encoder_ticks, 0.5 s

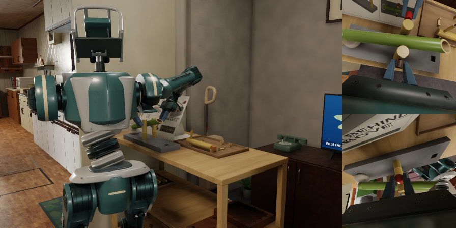R joints -52 114 27 75 -32 85 -114, 410 -423 131, -19 58 -79, -97 -22 6, 20. L joints 89 -14 -94 77 -96 55 -164, 377 -274 128, 7 -52 -85, -98 -22 5, 20. Torso joints 353. Base. Camera -1180 229 433, 90 -41 -15, -41 -91 -1
1458,3350,2351,2898,1683,3018,754,20,3064,1887,981,2920,960,2673,182,20,353,0,0,2048

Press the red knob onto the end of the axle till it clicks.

1471,3343,2348,2932,1680,2999,772,0,3063,1886,981,2918,962,2674,180,0,353,0,0,2048
